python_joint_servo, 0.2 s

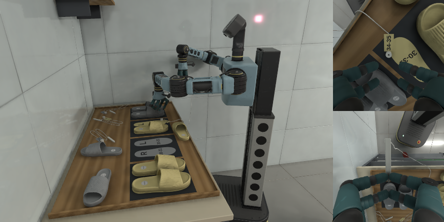R joints 95 65 -74 119 -78 106 126, 398 -247 214, 0 0 -100, -34 94 0, 0, tips 19 -8 109, 19 8 110, -19 7 108, -19 -6 108. L joints 87 13 -90 75 -93 88 127, 514 13 77, 0 0 -100, 42 91 0, 34, tips 19 25 110, 19 -25 110, -19 -25 110, -19 25 110. Torso joints 636. Base. Camera 183 1318 599, 20 -91 -37, -98 -20 -3
right.servo_j([1.651, 1.129, -1.290, 2.080, -1.367, 1.858, 2.207])
right.gripper.move(0.000)
right.move_thumb(0.019, -0.008, 0.109)
right.move_index(0.019, 0.008, 0.110)
right.move_middle(-0.019, 0.007, 0.108)
right.move_ring(-0.019, -0.006, 0.108)
left.servo_j([1.516, 0.224, -1.577, 1.307, -1.621, 1.535, 2.222])
left.gripper.move(0.034)
left.move_thumb(0.019, 0.025, 0.110)
left.move_index(0.019, -0.025, 0.110)
left.move_middle(-0.019, -0.025, 0.110)
left.move_ring(-0.019, 0.025, 0.110)
torso.move(0.636)
base.move(0.000, 0.000, 0.000)

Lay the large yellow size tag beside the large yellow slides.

right.servo_j([1.649, 1.130, -1.291, 2.079, -1.369, 1.857, 2.205])
right.move_thumb(0.019, -0.006, 0.108)
right.move_index(0.019, 0.004, 0.107)
right.move_middle(-0.019, 0.005, 0.106)
right.move_ring(-0.019, -0.005, 0.107)
left.servo_j([1.484, 0.230, -1.597, 1.303, -1.644, 1.500, 2.215])
left.move_index(0.019, -0.026, 0.110)
left.move_middle(-0.019, -0.026, 0.110)
left.move_ring(-0.019, 0.026, 0.110)
